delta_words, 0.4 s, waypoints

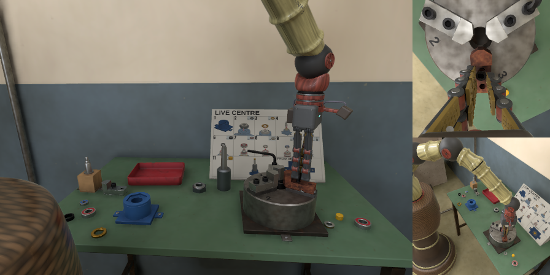R 251 268 601, 0 100 0, 57 0 82, 15. Base. Camera 1168, 0 28 96, 100 1 0

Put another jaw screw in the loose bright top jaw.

R left 31 up 65 away 8 ccw 1 close 6 B500500500
